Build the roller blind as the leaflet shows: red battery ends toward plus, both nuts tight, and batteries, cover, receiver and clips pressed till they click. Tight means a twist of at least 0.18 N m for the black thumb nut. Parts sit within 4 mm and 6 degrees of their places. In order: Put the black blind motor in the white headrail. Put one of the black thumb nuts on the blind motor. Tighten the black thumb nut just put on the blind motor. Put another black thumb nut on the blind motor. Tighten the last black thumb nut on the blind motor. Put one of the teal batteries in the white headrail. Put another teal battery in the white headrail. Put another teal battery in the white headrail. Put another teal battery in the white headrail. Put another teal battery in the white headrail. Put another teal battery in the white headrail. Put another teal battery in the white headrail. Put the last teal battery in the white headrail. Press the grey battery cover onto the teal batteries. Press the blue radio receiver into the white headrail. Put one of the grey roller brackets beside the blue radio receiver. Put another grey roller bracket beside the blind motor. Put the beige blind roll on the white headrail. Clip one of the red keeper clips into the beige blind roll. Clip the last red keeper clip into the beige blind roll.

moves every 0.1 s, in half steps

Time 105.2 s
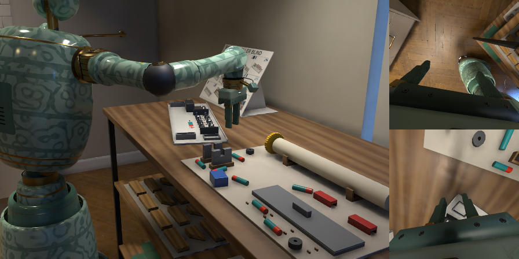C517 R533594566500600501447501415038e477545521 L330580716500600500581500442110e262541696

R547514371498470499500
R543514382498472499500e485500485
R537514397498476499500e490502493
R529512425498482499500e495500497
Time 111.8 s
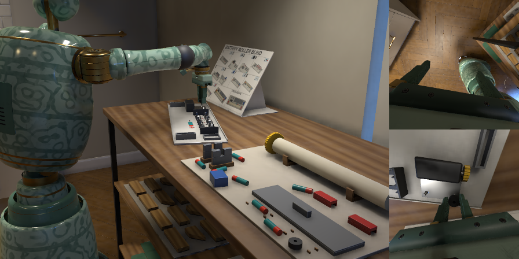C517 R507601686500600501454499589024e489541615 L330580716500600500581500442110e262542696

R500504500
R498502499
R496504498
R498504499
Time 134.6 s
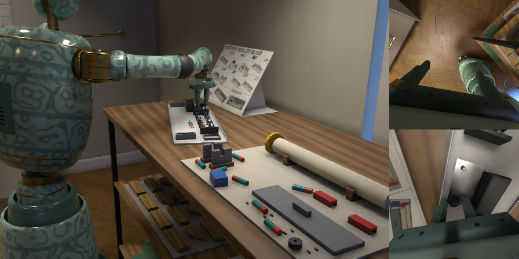C517 R507605686500600500424500435033e488550615 L330580716500600500581500442110e262541696

R500498500500378500500
R498498499500378500500
R499498497500380500500
R501498498500378500500e501496498
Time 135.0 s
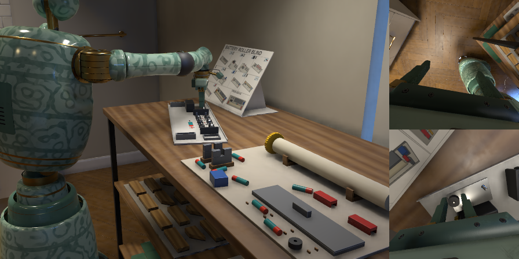C517 R507605686500600500501500400033e488547615 L330580716500600500581500442110e262541696

R500500500500378500500
R500500500500378500500
R500498500500380500500
R498498499500378500500
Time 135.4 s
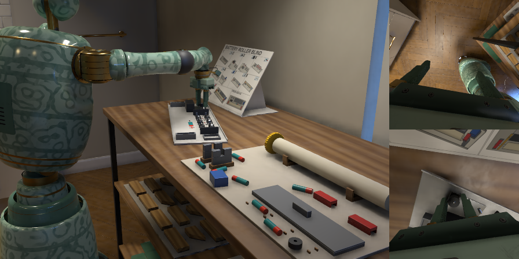C517 R507605686500600500578500437033e488546616 L330580716500600500581500442110e262541696

R498498499500378500500
R500498500500380500500
R500498500502380501500
R498500499500378500500
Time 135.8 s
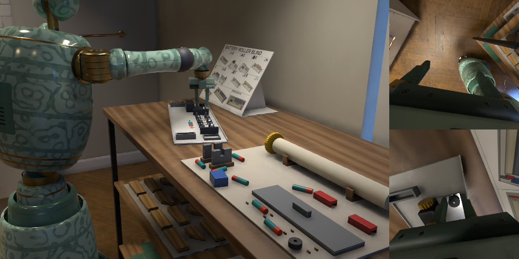C517 R507605686500600500598500520033e488543616 L330580716500600500581500442110e262541696

R499498497500394500486
R500498500500476500500
R500498500500566500500
R501498498500614500500
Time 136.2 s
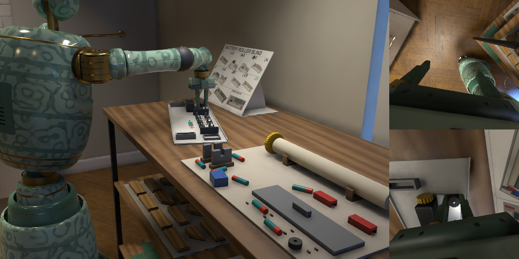C517 R507605686500600500598500519025e488543616 L330580716500600500581500442110e262541696

R501498498502624501500
R501498498502624501500
R501498498500624500500
R500498500500624500500
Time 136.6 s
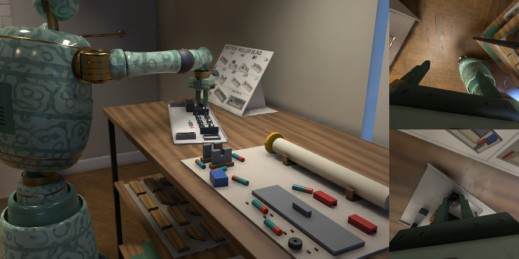C517 R507605686500600500576500435025e488545615 L330580716500600500581500442110e262541696

R500498500500622500500
R501498498500622500500e499516497
R501498498500622500500
R501498498500624500500
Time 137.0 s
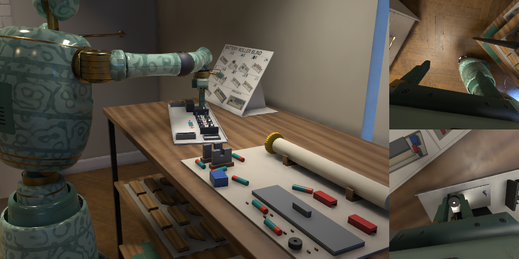C517 R507605686500600500498500400025e488547615 L330580716500600500581500442110e262541696

R500498500500624500500
R498498499500624500500
R498498499500622500500
R498498499500622500500
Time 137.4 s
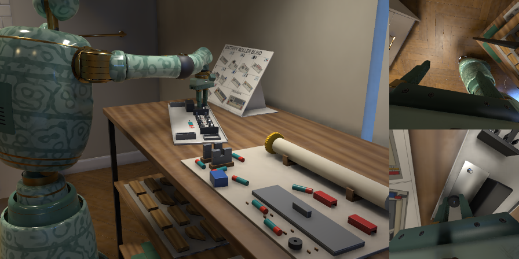C517 R507605686500600500422500438024e488550615 L330580716500600500581500442110e262541696

R498498499500624500500
R500498500500624500500
R500498500500616500500
R500498500501576498500
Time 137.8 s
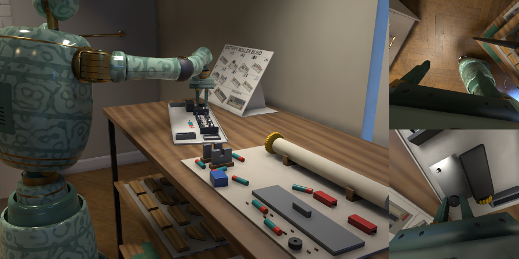C517 R507605686500600500401500516024e488552616 L330580716500600500581500442110e262541696

hold
R500500500500506500500
hold
hold
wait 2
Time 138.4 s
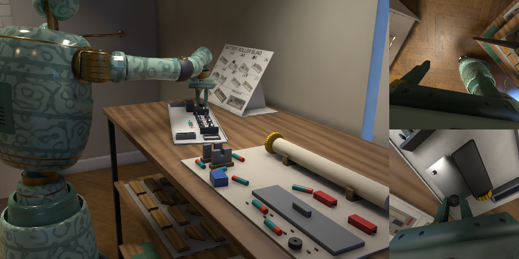C517 R507605686500600500402500522023e487553616 L330580716500600500581500442110e262541696

R499500497500522500500
R499500497500538500500
R500500500500532500500
R500500500
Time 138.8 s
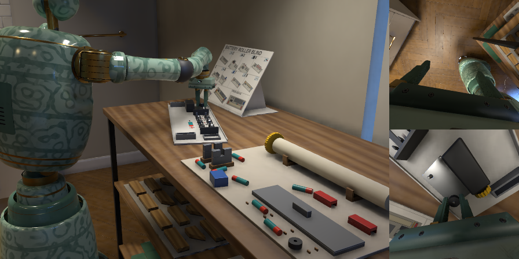C517 R507605686500600500407500537025e487553616 L330580716500600500581500442110e262541696

hold
hold
R500500500502502501510
hold
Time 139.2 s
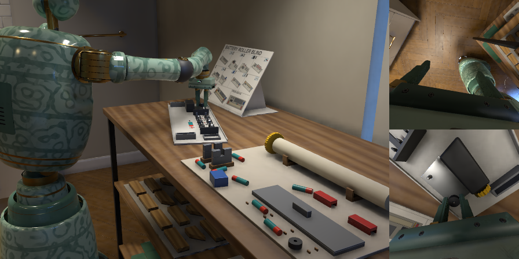C517 R507605686500600500408500539025e487553616 L330580716500600500581500442110e262541696

hold
hold
R499484497
R499464497
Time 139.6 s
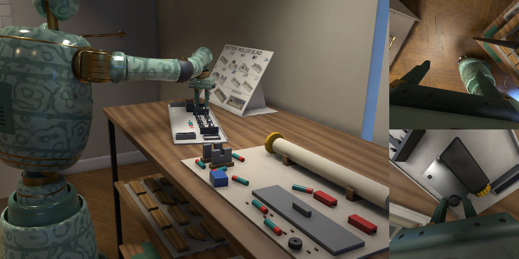C517 R507604686500600501408500540034e488553615 L330580716500600500581500442110e262541696

R502454479
R505458444500496500500
R511468404500494500504
R515476376500492500500
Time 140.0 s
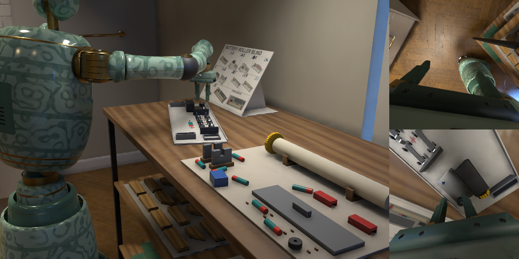C517 R508596676501600501407500538038e494550604 L330580716500600500581500442110e262541696

R513482362499490502500
R514484357497490501500
R514488355497490501500
R514490355499492502500
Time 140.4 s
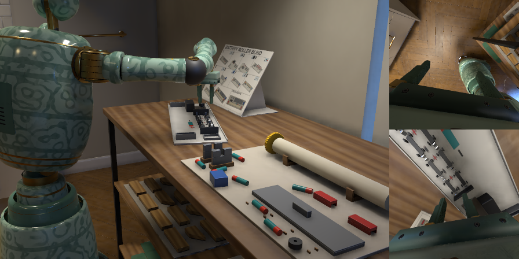C517 R511593647501600501405501531038e499548575 L330580716500600500581500442110e262541696

R514490355499492502500
R514490355497490501500
R514494355497490501500
R514494355497490501500
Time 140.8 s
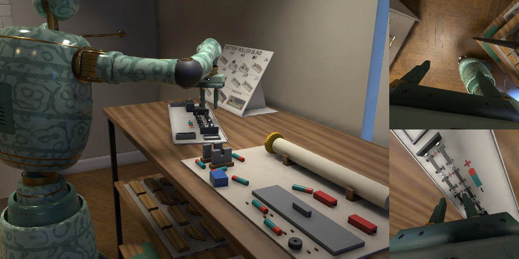C517 R514591617501600501403501525038e494545547 L330580716500600500581500442110e262541696

R516494356499490502500
R514494355499490502500
R514496355497492501500
R514496355497492501500
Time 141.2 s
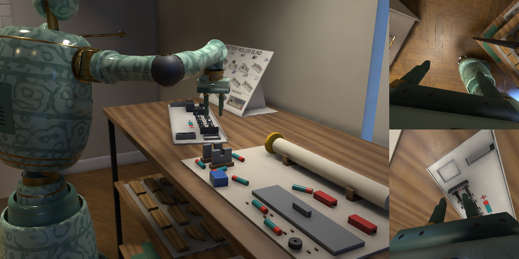C517 R517590588501600501402500519038e480539524 L330580716500600500581500442110e262541696

R516496356499490502500
R515498358500490500500
R515500358498492499500e430482449
R515498358498492499500e438486460
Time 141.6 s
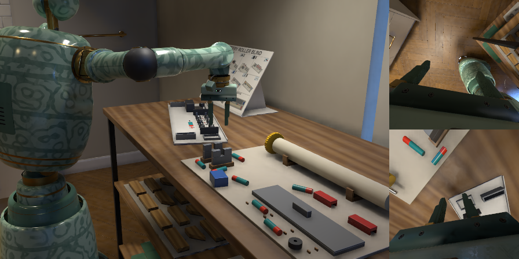C517 R520590562500600501401500512038e464533511 L330580716500600500581500442110e262541696

R515500358497490501500e446488469
R515502358497490501500
R515502358498492499500
R515504358498492499500
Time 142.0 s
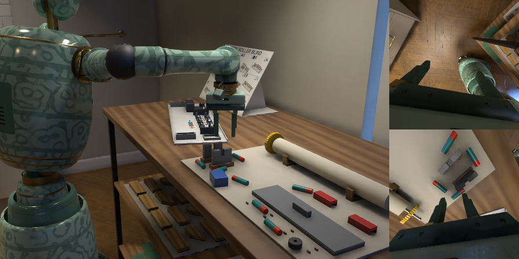C517 R523590532500600501400500506038e454531506 L330580716500600500581500442110e262541696

R515506358498490499500
R517508359500490500500e505504503
R515512367498492499500e519512506
R514520382498494499500e528518511
